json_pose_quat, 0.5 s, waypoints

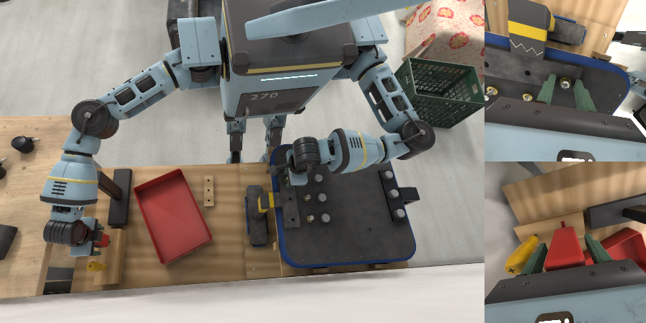R 437 -663 880, 0 0 -100, -99 10 0, 72. L 351 4 988, 0 -1 -100, -99 11 0, 37. Base. Camera 617 -271 1836, -38 14 -91, 17 98 7
{"right": {"position": [0.437, -0.663, 0.880], "rotation": [0.001, -0.669, 0.743, 0.002], "gripper": 0.072}, "left": {"position": [0.351, 0.004, 0.988], "rotation": [0.001, 0.667, -0.745, 0.003], "gripper": 0.037}, "base": [0.000, 0.000, 0.000]}

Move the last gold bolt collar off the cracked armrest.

{"right": {"position": [0.437, -0.663, 0.882]}, "left": {"gripper": 0.000}}
